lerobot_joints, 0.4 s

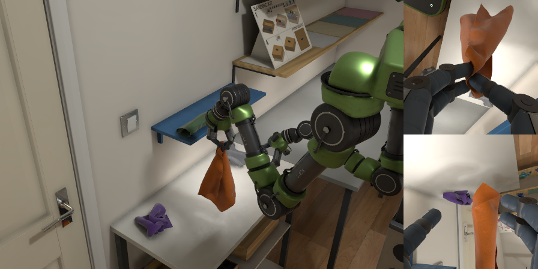R joints 6 -14 119 31 -51 -154, 490 -112 187, 26 72 -65, -94 34 0, 70, tips 0 -44 145, 12 43 146, -12 43 147. L joints -14 20 125 -9 -108 -147, 529 91 353, 0 -26 -97, 94 33 -9, 0, tips 0 7 143, 12 -7 145, -12 -7 145. Torso joints 715. Camera -189 1071 1093, 55 -67 -50, -76 -64 1
{"right_j1.pos": 5.6, "right_j2.pos": -14.4, "right_j3.pos": 118.7, "right_j4.pos": 31.3, "right_j5.pos": -51.5, "right_j6.pos": -153.9, "right_grip.pos": 56, "right_thumb_x.pos": 0.0, "right_thumb_y.pos": -44.3, "right_thumb_z.pos": 145.4, "right_index_x.pos": 11.5, "right_index_y.pos": 43.2, "right_index_z.pos": 146.2, "right_middle_x.pos": -11.5, "right_middle_y.pos": 42.8, "right_middle_z.pos": 146.6, "left_j1.pos": -13.9, "left_j2.pos": 20.1, "left_j3.pos": 124.8, "left_j4.pos": -9.4, "left_j5.pos": -108.5, "left_j6.pos": -147.0, "left_grip.pos": 0, "left_thumb_x.pos": 0.0, "left_thumb_y.pos": 6.8, "left_thumb_z.pos": 142.7, "left_index_x.pos": 11.5, "left_index_y.pos": -7.0, "left_index_z.pos": 144.8, "left_middle_x.pos": -11.5, "left_middle_y.pos": -6.6, "left_middle_z.pos": 145.2, "t1.pos": 714.6}

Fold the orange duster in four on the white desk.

{"right_j1.pos": 5.5, "right_j2.pos": -14.4, "right_j3.pos": 118.7, "right_j4.pos": 31.3, "right_j5.pos": -51.4, "right_j6.pos": -153.9, "right_grip.pos": 56, "right_thumb_x.pos": 0.0, "right_thumb_y.pos": -44.6, "right_thumb_z.pos": 145.4, "right_index_x.pos": 11.5, "right_index_y.pos": 43.3, "right_index_z.pos": 146.1, "right_middle_x.pos": -11.5, "right_middle_y.pos": 42.7, "right_middle_z.pos": 146.6, "left_j1.pos": -13.9, "left_j2.pos": 20.1, "left_j3.pos": 124.8, "left_j4.pos": -9.4, "left_j5.pos": -108.5, "left_j6.pos": -147.0, "left_grip.pos": 0, "left_thumb_x.pos": 0.0, "left_thumb_y.pos": 1.9, "left_thumb_z.pos": 140.7, "left_index_x.pos": 11.5, "left_index_y.pos": -3.4, "left_index_z.pos": 143.3, "left_middle_x.pos": -11.5, "left_middle_y.pos": -2.6, "left_middle_z.pos": 143.9, "t1.pos": 714.6}
